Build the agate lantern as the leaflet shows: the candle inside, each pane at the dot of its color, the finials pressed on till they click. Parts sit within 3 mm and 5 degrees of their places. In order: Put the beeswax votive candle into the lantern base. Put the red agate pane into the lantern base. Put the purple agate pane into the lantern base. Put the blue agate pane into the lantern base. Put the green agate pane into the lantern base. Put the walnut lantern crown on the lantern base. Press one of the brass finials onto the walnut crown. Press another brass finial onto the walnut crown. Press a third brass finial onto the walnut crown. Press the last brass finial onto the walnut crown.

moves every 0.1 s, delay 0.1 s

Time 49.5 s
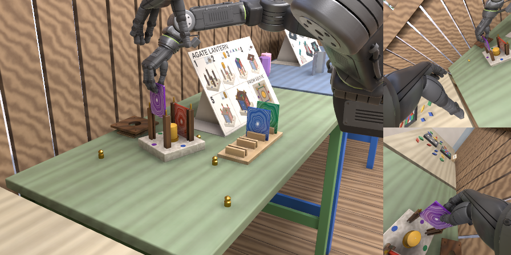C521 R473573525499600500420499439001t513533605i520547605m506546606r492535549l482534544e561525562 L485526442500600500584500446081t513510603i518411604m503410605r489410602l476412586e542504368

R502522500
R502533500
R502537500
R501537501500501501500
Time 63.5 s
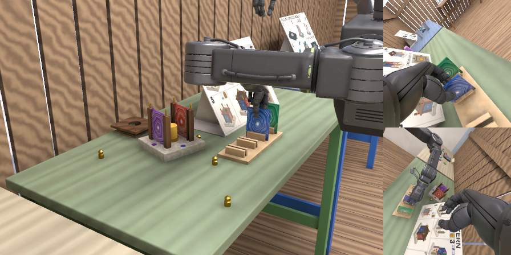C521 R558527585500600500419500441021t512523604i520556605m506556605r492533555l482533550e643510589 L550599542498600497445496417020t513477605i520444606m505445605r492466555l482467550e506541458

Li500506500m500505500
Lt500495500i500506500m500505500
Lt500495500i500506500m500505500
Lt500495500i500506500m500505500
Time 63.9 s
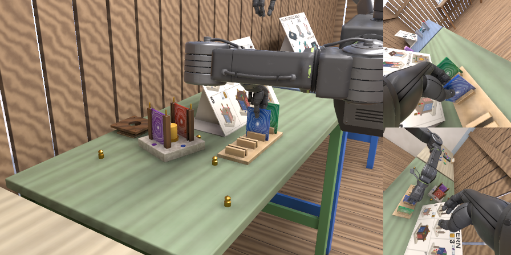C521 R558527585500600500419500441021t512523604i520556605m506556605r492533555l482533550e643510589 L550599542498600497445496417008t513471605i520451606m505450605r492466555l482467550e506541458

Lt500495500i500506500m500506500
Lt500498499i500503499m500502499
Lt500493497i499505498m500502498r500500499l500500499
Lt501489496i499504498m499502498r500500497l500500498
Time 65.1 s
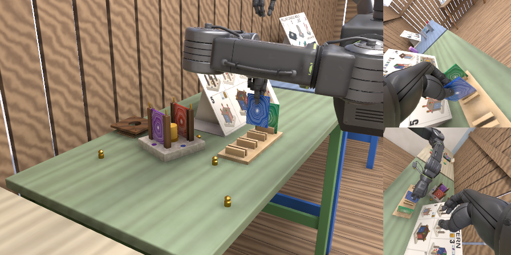C521 R558527585500600500419500441021t512523604i520556605m506556605r492533555l482533550e643510589 L549585542499600497449497414001t512470605i519457606m505454605r492466551l483467546e506533456

L478463491500479498500
L472469490500479498500t502490497r500499499l500499499
L468474488500479498500
L464480487500479498500e497484476
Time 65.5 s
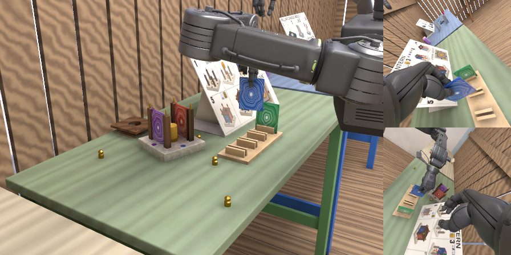C521 R558527585500600500419500441021t512523604i520556605m506556605r492533555l482533550e643510589 L541572539502600497471498404001t512470605i519457606m505454605r492466549l482467545e504524450

L462484486500479498500
L461486486500479499500i500502499r499499499l500499500
L460488486501479499500
L460488486501479499500
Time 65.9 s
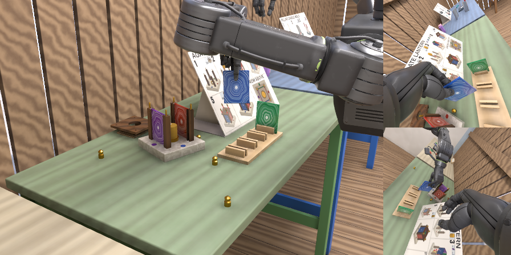C521 R558527585500600500419500441021t512523604i520556605m506556605r492533555l482533550e643510589 L528566535505600498496498400001t512470605i519457606m505454605r492465549l482466544e503519441

L460489485501479499500
L460489485501479499500
L461489485501479499500
L461489485501479499500e501494484
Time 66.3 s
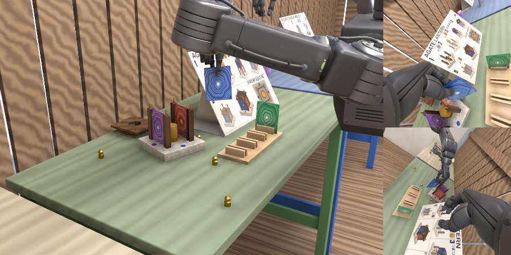C521 R558527585500600500419500441021t512523604i520556605m506556605r492533555l482533550e643510589 L514563531507600501521499402001t512470605i520457606m505454605r491465548l482465544e503518433

L461489485501479499500e502492487
L460489485501479499500
L460491486501480499500
L460495486501483500500
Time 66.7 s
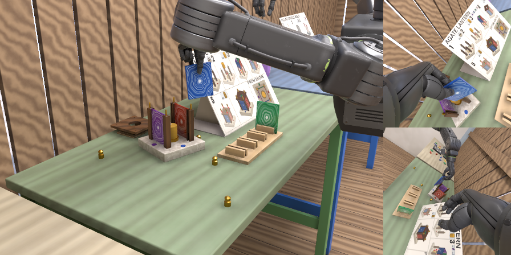C521 R558527585500600500419500441021t512523604i520556605m506556605r492533555l482533550e643510589 L500559526508600504545500411001t512470605i520457606m505454605r491465548l482465544e503515428

L462500486501487500500
L473508489501492500500t503489497
L486513494
L497511497
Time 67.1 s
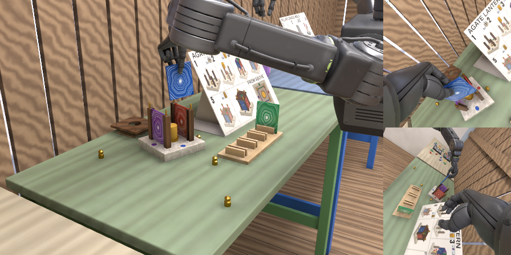C521 R558527585500600500419500441021t512523604i520556605m506556605r492533555l482533550e643510589 L487559522508599506560500420001t512469605i520457606m505454605r491465548l482465544e503517424

L500506498
hold
hold
L501499499
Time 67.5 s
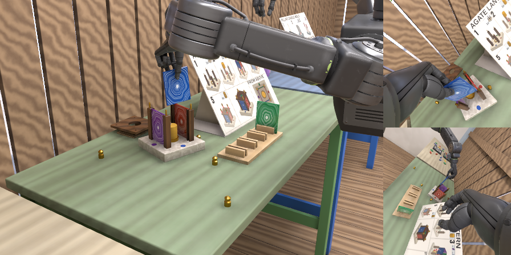C521 R558527585500600500419500441021t512523604i520556605m506556605r492533555l482533550e643510589 L486562521508599507561500421001t512469605i520457606m505454605r491465548l482465544e502518424

L501500499500499500500
L501504500499494500500
L501508500498489500500e502494509
L501511500498488501500
L501512500499490501500
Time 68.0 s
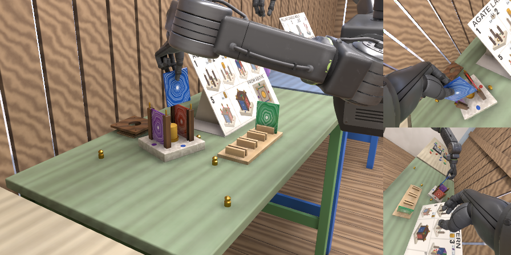C521 R558527585500600500419500441021t512523604i520556605m506556605r492533555l482533550e643510589 L486564522508599506565499424001t512469605i520457606m505454605r491465548l482465544e502518425

L500511499
L500509499
L501507499
L501505498
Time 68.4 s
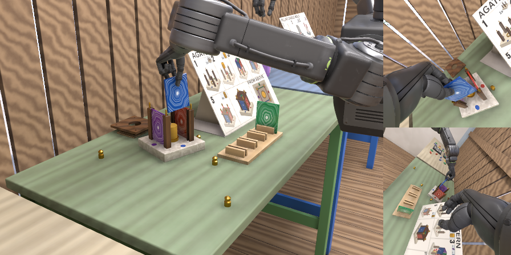C521 R558527585500600500419500441021t512523604i520556605m506556605r492533555l482533550e643510589 L486568522507600506572499430001t512469605i520457606m505454605r491465548l482465544e503517427

L500504498
L499502497
L501502499498500502500
L503503500497500504500
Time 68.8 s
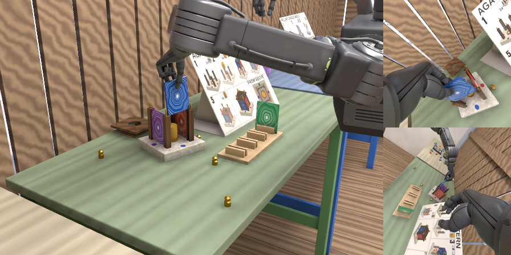C521 R558527585500600500419500441021t512523604i520556605m506556605r492533555l482533550e643510589 L486570522507600506572499430001t512469605i520457606m505454605r491465548l482465544e502518427

L506504502495500506500
L506505503495500506500
L505506502
L503506500i499503498m500502499
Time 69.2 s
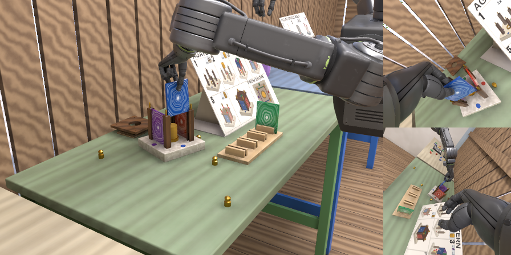C521 R558527585500600500419500441021t512523604i520556605m506556605r492533555l482533550e643510589 L487571523501600501572500430001t512469605i520457606m505454605r491465548l482465544e503517430

hold
hold
hold
L501499499
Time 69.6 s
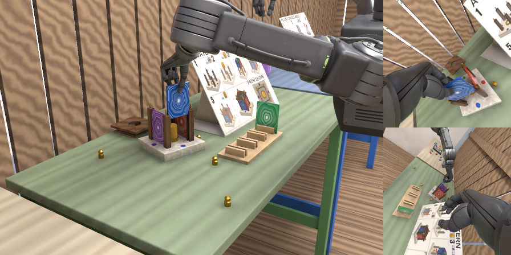C521 R558527585500600500419500441021t512523604i520556605m506556605r492533555l482533550e643510589 L487573523500600499572500430001t512469605i520457606m505454605r491465548l482465544e503518431

hold
L501501499
L501510498
L500521498
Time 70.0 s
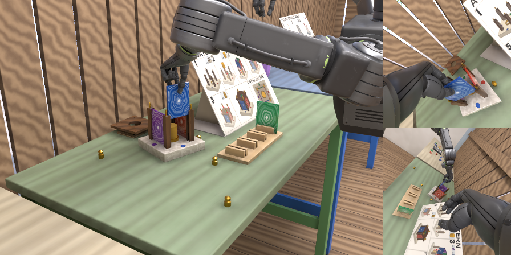C521 R558527585500600500419500441021t512523604i520556605m506556605r492533555l482533550e643510589 L487573523500600499572500430001t512469605i520457606m505454605r491465548l482465544e503518431

L500531498500499501500e497513506
L500537498e497514508
L501537498e497516508
L501534498500499500500
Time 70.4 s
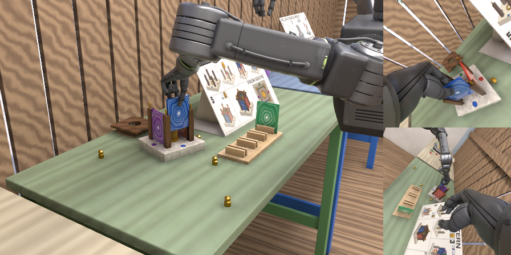C521 R558527585500600500419500441021t512523604i520556605m506556605r492533555l482533550e643510589 L487584523499600499572500431001t512469605i520457606m505454605r491465548l482465544e502522432

L501527498
L501521498
hold
L501505498
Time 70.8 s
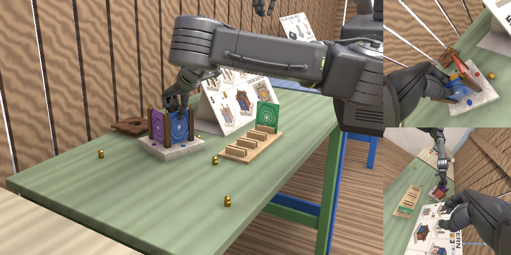C521 R558527585500600500419500441021t512523604i520556605m506556605r492533555l482533550e643510589 L487594523499600499573500431001t512469605i520457606m505454605r491465548l482465544e501527434

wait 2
Lt502492497i499502499m500501499
Lt501497499i500501500m500501500
Lt500501500i500499500m500499500
L500499499t500501500i500499500m500499500
Lt500502500i500498501m500498500
Lt500502500i500495501m500497500
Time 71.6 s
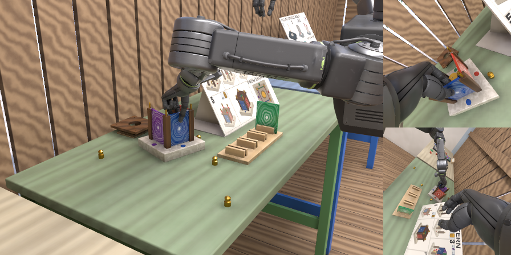C521 R558527585500600500419500441021t512523604i520556605m506556605r492533555l482533550e643510589 L487594523499600499573500431004t512471605i520456606m505453605r491465548l482465544e500528434

Lt500505500i500492500m500494500r500500501l500500501
Lt501507500i499487500m500491500
Lt501505499i500491499m500494500r500501505l501502503
Lm500498500l501502503
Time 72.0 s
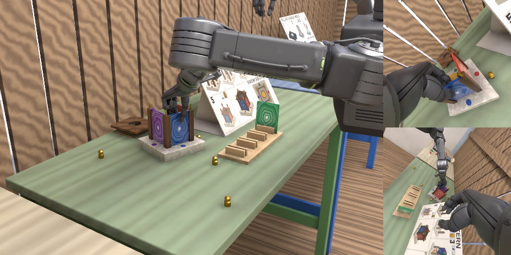C521 R558527585500600500419500441021t512523604i520556605m506556605r492533555l482533550e643510589 L487594523499600499573500431015t512475605i519449606m505447605r491465549l482465545e500528434

Li501499499r500500503l500500503
Lr500500502l500500502
Lr500500502
Lt500499500l501501502
L501499498l500500501
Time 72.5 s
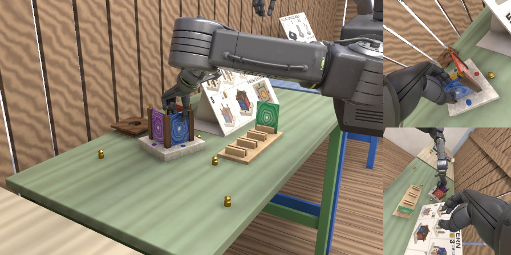C521 R558527585500600500419500441021t512523604i520556605m506556605r492533555l482533550e643510589 L487594523499600499573500431020t513477604i520444605m505445605r491466555l482467550e500528434

L501498498i500501500r500500501l500500501
L500496498
L500488498
L501479499
L503466500
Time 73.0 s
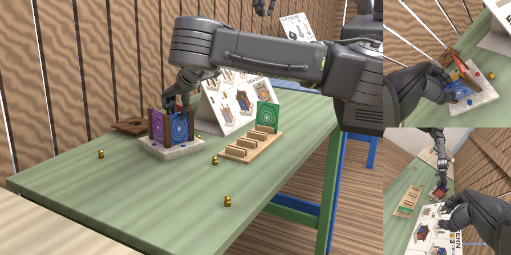C521 R558527585500600500419500441021t512523604i520556605m506556605r492533555l482533550e643510589 L487592523499600499573500431019t513477604i520445605m505445605r491466555l482467550e501527434

L507459501500502500500e505477499
L517460506500507500500
L528469511499513500500
L536481515500518500500
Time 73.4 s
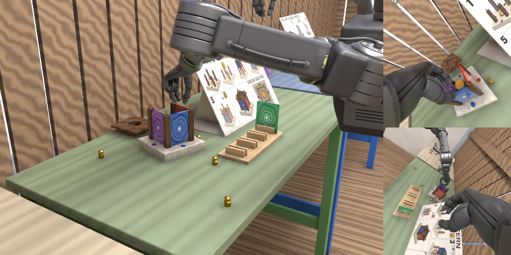C521 R558527585500600500419500441021t512523604i520556605m506556605r492533555l482533550e643510589 L491579524499600499570500428019t513477604i520445605m505445605r491466555l482467550e502520433

L538489516500521499500
L538495516500522499500
L538497516500522499500
L539499515500522499500e502500514
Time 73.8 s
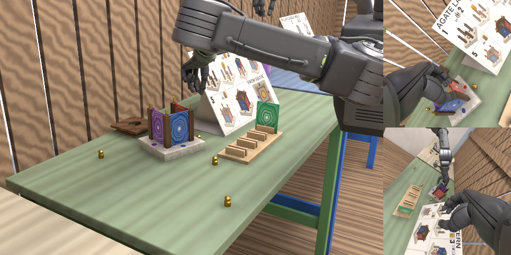C521 R558527585500600500419500441021t512523604i520556605m506556605r492533555l482533550e643510589 L504575530499600499550499413019t513477604i520445605m505445605r491466555l482467550e503518436

L539499516500522499500
L538499516500522500500
L538499516500522500500
L538499515500523499500
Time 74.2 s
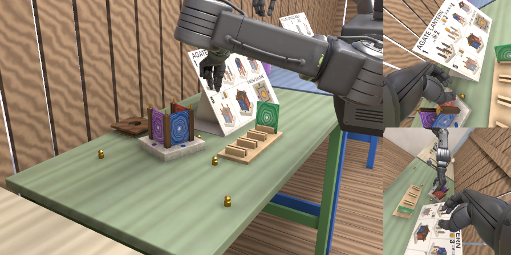C521 R558527585500600500419500441021t512523604i520556605m506556605r492533555l482533550e643510589 L517575536498600498525499403019t513477604i520445605m505445605r491466555l482467550e504518442

L539499515501523499500
L539500516501522499500
L539500516500522499500e506506524
L538499516500522499500
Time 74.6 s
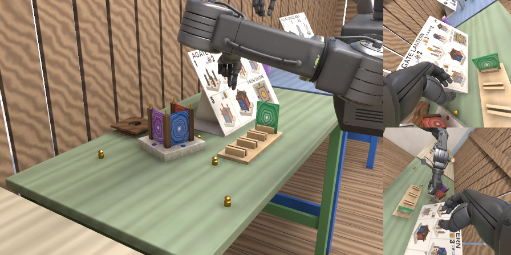C521 R558527585500600500419500441021t512523604i520556605m506556605r492533555l482533550e643510589 L530575543499600499498499400019t513477604i520445605m505445605r491466555l482467550e505520448

L538499516500522499500
L538501516500522500500
L538502515500522500500
L538505515500522500500
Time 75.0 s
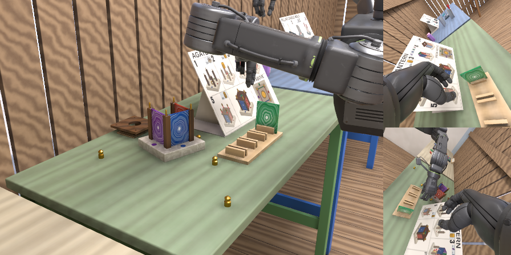C521 R558527585500600500419500441021t512523604i520556605m506556605r492533555l482533550e643510589 L544576549499600498471498404019t513477604i520445605m505445605r491466555l482467550e508523457

L537509515500521499500
L533519513500518499500
L527526510501514500500e510532522
L517528506501509500500e506531513
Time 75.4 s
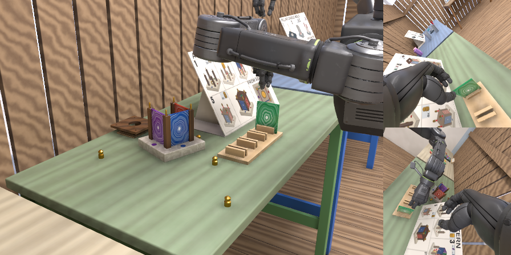C521 R558527585500600500419500441021t512523604i520556605m506556605r492533555l482533550e643510589 L556580554499600498449498414019t513477604i520445605m505445605r491466555l482467550e512529467

L508525502e503530508
L503516500
L501507498
hold
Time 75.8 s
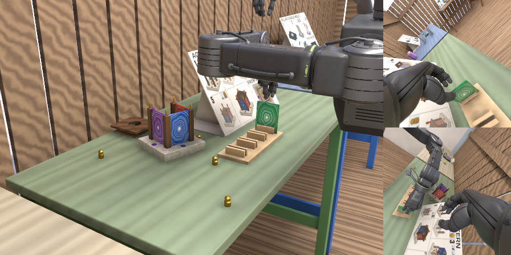C521 R558527585500600500419500441021t512523604i520556605m506556605r492533555l482533550e643510589 L559588556499600498444498417019t513477604i520445605m505445605r491466555l482467550e513539471

hold
hold
L501506501499500500500
L501513503498500501500e505514506
L501520502e505524505
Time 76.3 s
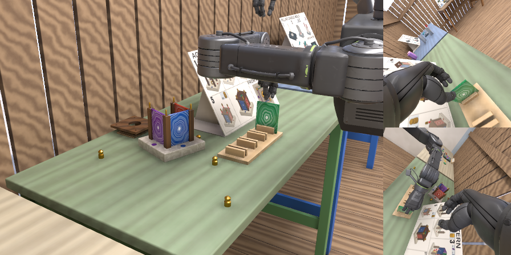C521 R558527585500600500419500441021t512523604i520556605m506556605r492533555l482533550e643510589 L559589556499600498444498417019t513477604i520445605m505445605r491466555l482467550e513540471

L501522501
L501520499
L501516498
L501510498
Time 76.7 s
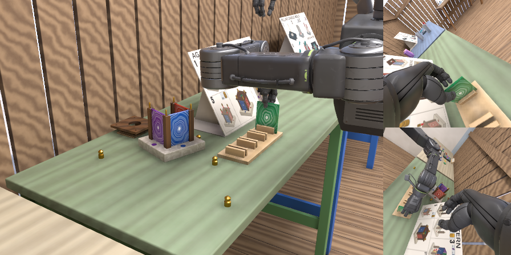C521 R558527585500600500419500441021t512523604i520556605m506556605r492533555l482533550e643510589 L559596557498600497444496417019t513477604i520445605m505445605r491466555l482467550e515547472

hold
hold
hold
hold
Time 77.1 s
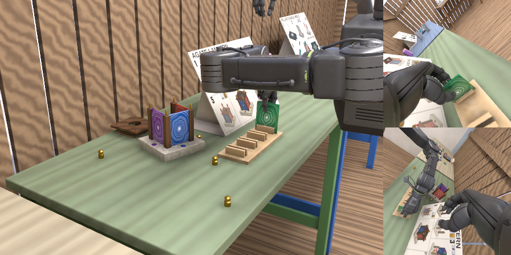C521 R558527585500600500419500441021t512523604i520556605m506556605r492533555l482533550e643510589 L559599557498600497444496417019t513477604i520445605m505445605r491466555l482467550e515548472

L500499498t500497500i500504500m500505500
hold
Lt499497500i500505500m500505500
Lt499497500i500505500m500505500
Lt500497500i500505500m500505500
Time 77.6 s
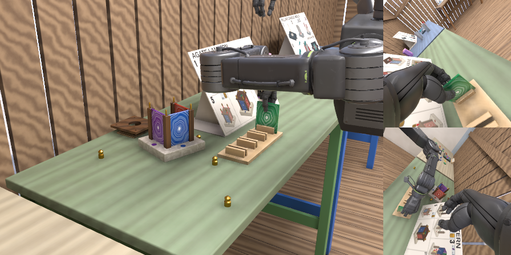C521 R558527585500600500419500441021t512523604i520556605m506556605r492533555l482533550e643510589 L559599557498600497444496417011t513474604i520449605m505450605r491466555l482467550e515548472

Lt500497500i500505500m500505500
Lt500497500i500505500m500505500
Lt500497501i500505500m500504500
Lt500499500i500502500m500501500
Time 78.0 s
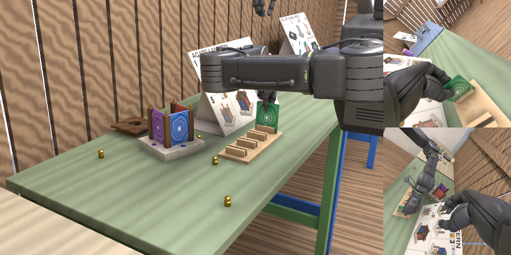C521 R558527585500600500419500441021t512523604i520556605m506556605r492533555l482533550e643510589 L559599557498600497444496417003t513471604i520455606m505455606r491466555l482467550e515548472

Lt501495498i499502499m500502498r500500499l501500499
Lt501492497i499502498m500502498r500500497l501500498
Lt501490497i499503498m500505498
L500495499t501492498i499504499l500500498
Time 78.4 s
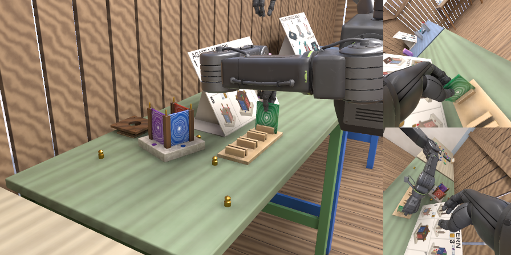C521 R558527585500600500419500441021t512523604i520556605m506556605r492533555l482533550e643510589 L559599557498600497444496417002t513470604i520456605m505456605r492466554l482467549e515548472

L501486499i499505499r500500498l500500498
L499474498500499500500r500500498
L495462497500497500500r500500498l501500498
L486457495500494499500
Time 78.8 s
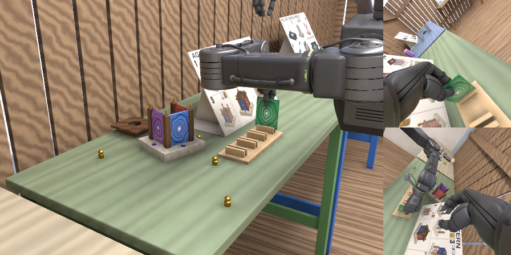C521 R558527585500600500419500441021t512523604i520556605m506556605r492533555l482533550e643510589 L559593557498600497445496417001t513470605i520456606m506456606r492466551l482467547e514547472

Re499500500 L474458493500488498500i499503499r500499498l500499498e489476485
L463465491500483498500
L457472489500480498500
L454478488500479499500
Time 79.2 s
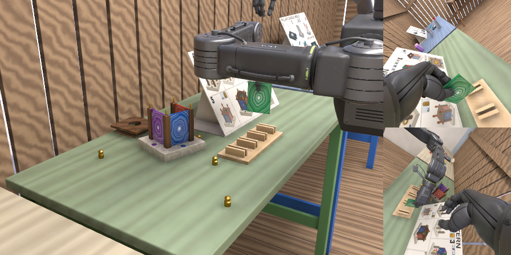C521 R558527585500600500419500441021t512523604i520556605m506556605r492533555l482533550e643510589 L549580555500600497458497409001t513470604i520456606m506457606r492465549l482466545e511539467

L452481488500478499500
L452483488500478498500
L452483488500479498500i499504498r500499499l500499499
L452484488501479498500e492490479
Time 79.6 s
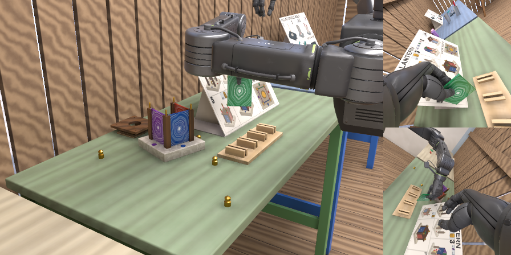C521 R558527585500600500419500441021t512523604i520556605m506556605r492533555l482533550e643510589 L533573551504600497483498401001t513470604i520456606m506457606r492465549l482466544e506534458

L452484488501479499500e494487481
L451484488501478499500
L451484488500478499500
L451484488501478499500
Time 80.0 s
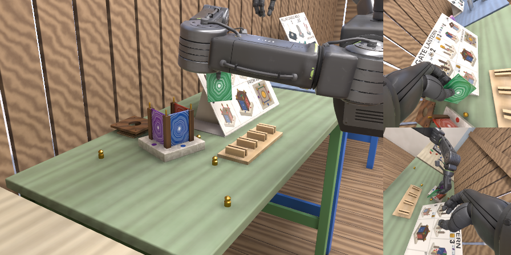C521 R558527585500600500419500441021t512523604i520556605m506556605r492533555l482533550e643510589 L515568547506600499509499400001t513470604i520456605m506457606r492464548l482465544e504531451

L452484488501479499500
L452484488501479499500
L452484487501478499500
L452484487501478499500
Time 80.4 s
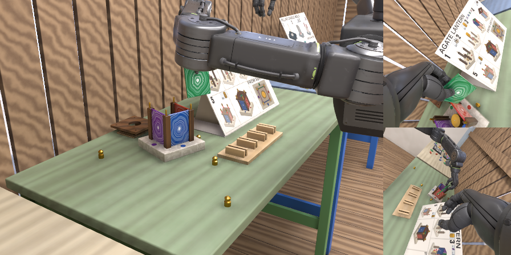C521 R558527585500600500419500441021t512523604i520556605m506556605r492533555l482533550e643510589 L498563544508600502534499406001t513470604i520456605m506457606r492464548l482465544e503528446

L451485487502478499500e500491496
L452488488501481500500e501493498
L454492489501486500500e501496501
L464501491501491500500
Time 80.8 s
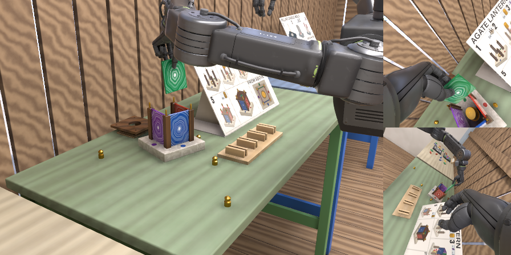C521 R558527585500600500419500441021t512523604i520556605m506556605r492533555l482533550e643510589 L481558540509599505556500417001t513470604i520456605m506457606r492464548l482465544e502525444

L478510494
L491513496
L498509497t500491497i499503499
L501503498500500501500
